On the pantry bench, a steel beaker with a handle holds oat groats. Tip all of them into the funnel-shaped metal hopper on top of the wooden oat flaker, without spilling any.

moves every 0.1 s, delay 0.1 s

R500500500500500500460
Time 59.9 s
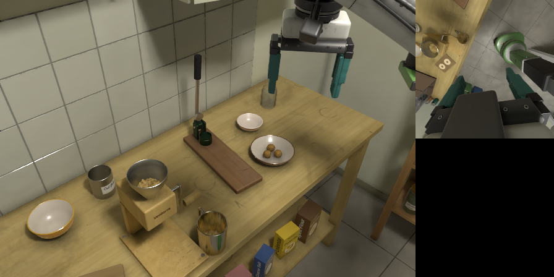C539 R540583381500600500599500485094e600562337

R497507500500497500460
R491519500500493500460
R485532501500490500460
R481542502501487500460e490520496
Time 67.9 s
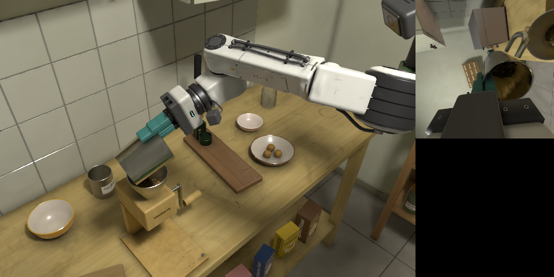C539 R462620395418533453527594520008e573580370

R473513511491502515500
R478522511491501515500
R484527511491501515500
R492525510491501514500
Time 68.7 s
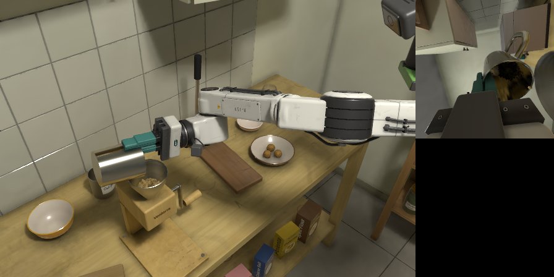C539 R452633403413486453487599495008e566602389

R507499504494500509500
R506499503495500508500
R506499502496499508500e500508510
R506499502496499508500e499508510
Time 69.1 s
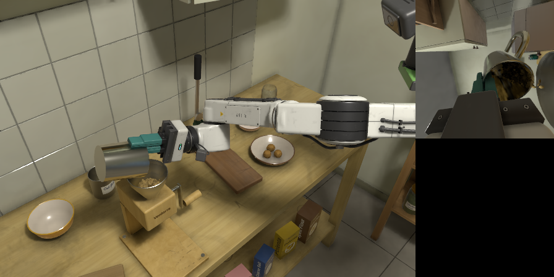C539 R454632405415471455474596488008e566606392

R505499504496500507500
R505499502496500507500
R505500502496500507500
R505499503496500506500e500510501
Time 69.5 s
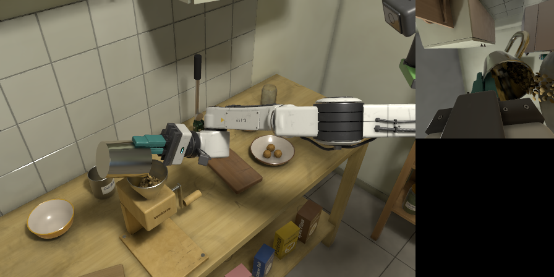C539 R457632406419460457464592482008e566610395

R506498503496500506500e500512499
R505497502496500507500
R505496503497500507500
hold
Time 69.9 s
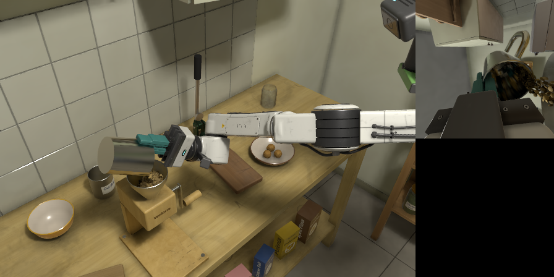C539 R459631407423450459456587477008e566614396

R501499500499500501500
hold
hold
hold
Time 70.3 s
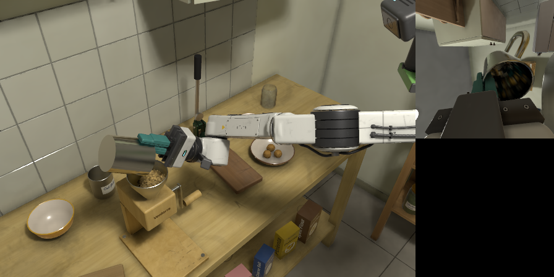C539 R459631407424449460455586476008e566615397

hold
hold
hold
hold
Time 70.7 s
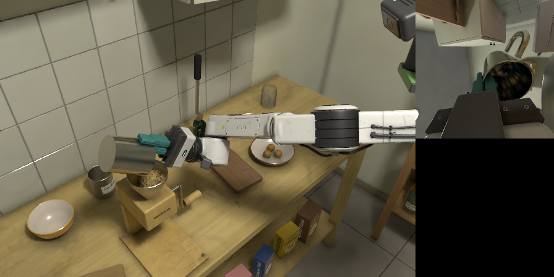C539 R459632407424449460455586476008e566615397

hold
R497500498502500497500
R494501496505500492500
R490500494508500487500
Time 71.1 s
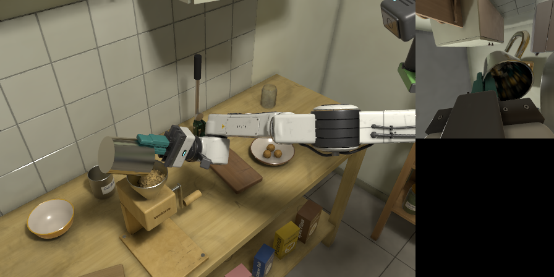C539 R458632407422453459458588478008e566615396

R488500493509500485500
R487500492510500484500
R487500492510500484500
R489499490509500484500
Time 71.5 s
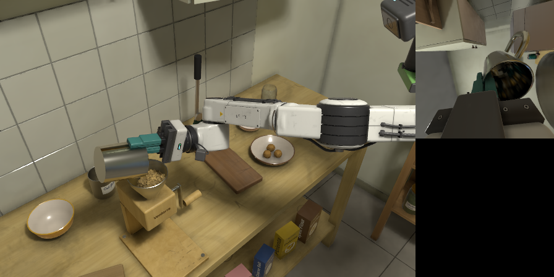C539 R453633404414478453480598491008e566607391

R493495489509500484500
R505483483510500484500
R517471479510500484500e513456459
R527472478510500484500e516456458
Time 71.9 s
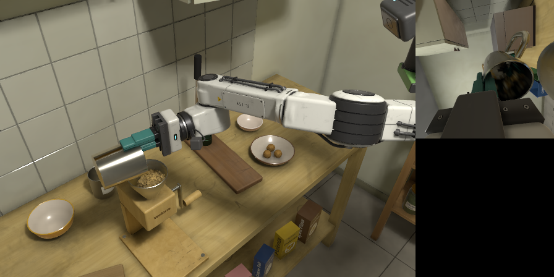C539 R453628398412506452504600505008e567598382

R532482482510500484500e518465460
R534493485510499484500e517475466
R535502488509498484500e516482471
R536512492510498484500e513490474
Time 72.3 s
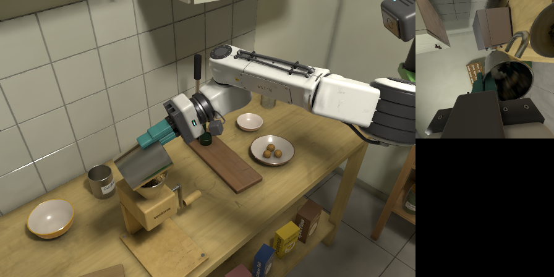C539 R466622391417534455528594520008e574583365

R536518494510498484500e511496477
R535526496510498483500e508503480
R533532500510498483500e505509483
R531537503511498483500e502513486
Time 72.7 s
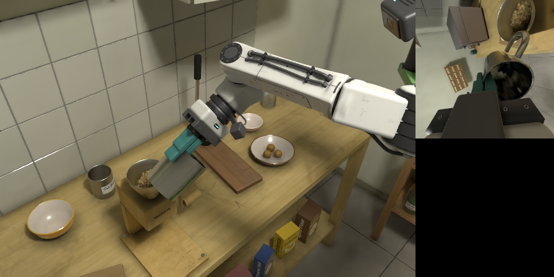C539 R481631389430559460549580533008e579580355

R528541505511498484500e500518489
R525544506511498484500e497523492
R522546509511497484500e495528495
R518548510511497484500e493531499
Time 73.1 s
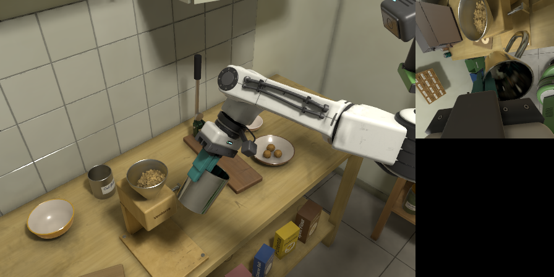C539 R492648391448580470565560546008e579587350

R515550512511498484500e493533502
R511551512511499484500e491537506
R508551513511499484500e492539509
R504553514511498485500e492540514
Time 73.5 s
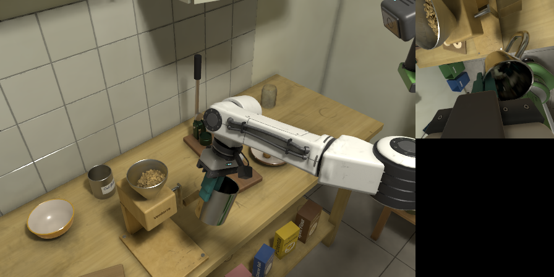C539 R498670396470594483575534556008e576602350

R502554515511498486500e491542520
R498553515510498488500e492538524
R496554514508498490500
R495553512506499492500
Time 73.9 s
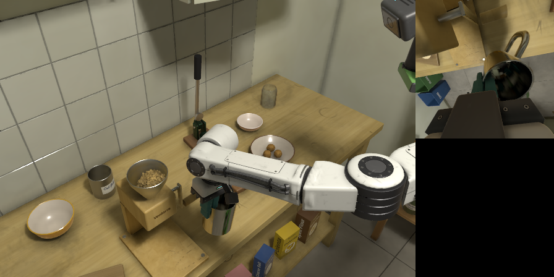C539 R498693402490599497578510562008e573619359

R495549510505499494500
R495539505
R496528503501500499500
R498518501
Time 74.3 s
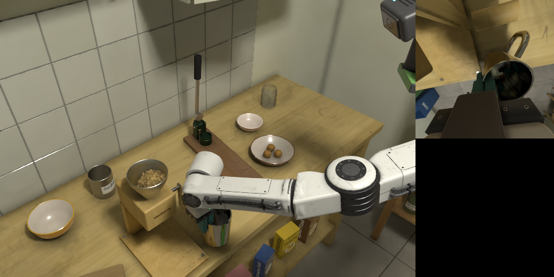C539 R496713406498600502578500563008e571633372

R499512501
R499507500
R500505500
R501503500
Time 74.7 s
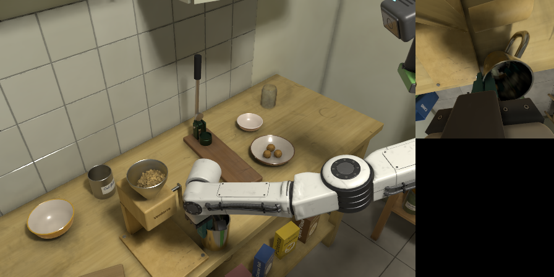C539 R496718406498600502578500563008e571637377

hold
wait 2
R500500500500500500524
hold
hold
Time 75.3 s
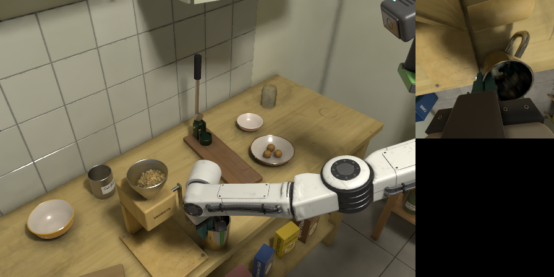C539 R496719406498600503578499563008e571637377

R500500500
hold
hold
hold
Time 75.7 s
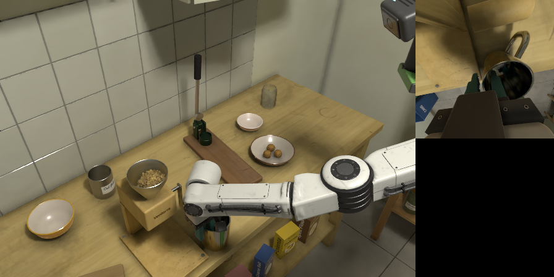C539 R496719406498600503578499563032e571637377

hold
R500492500
R500478500
R500463499e497478484
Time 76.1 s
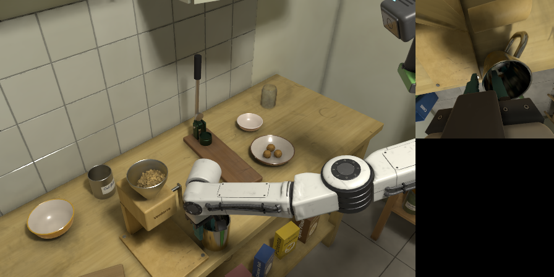C539 R496717407498600503578500563032e571637377

R500452499
R501448500
R501452500
R500465500
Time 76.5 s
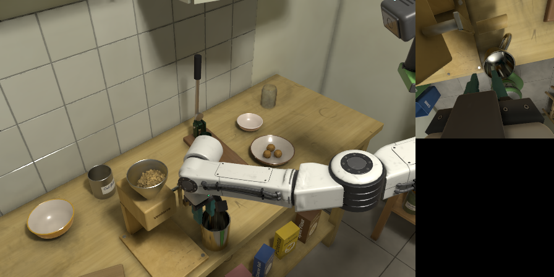C539 R496697406498600503578500563032e570626369

R500484500
hold
hold
hold
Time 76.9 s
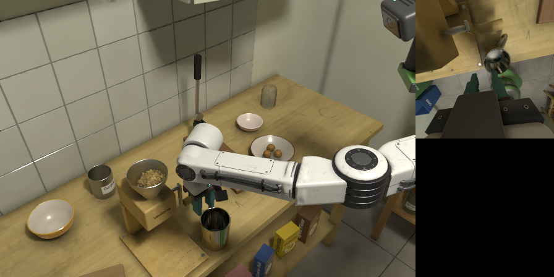C539 R496690406498600503578500563032e570622367

hold
hold
hold
hold
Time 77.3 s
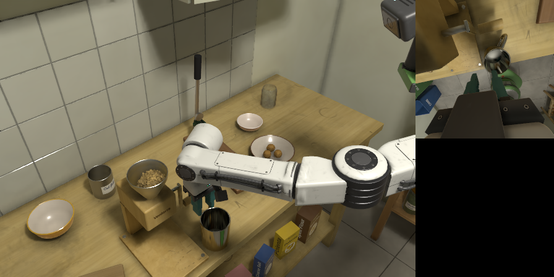C539 R496690406498600503578499563032e570622368

hold
hold
hold
hold
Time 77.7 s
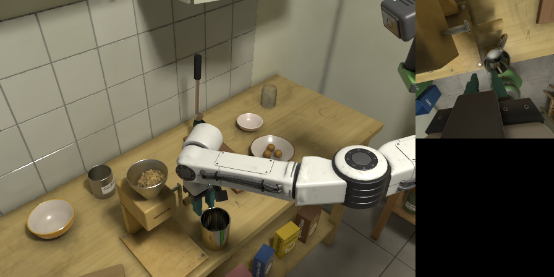C539 R496690406498600503578499563032e570622368

done
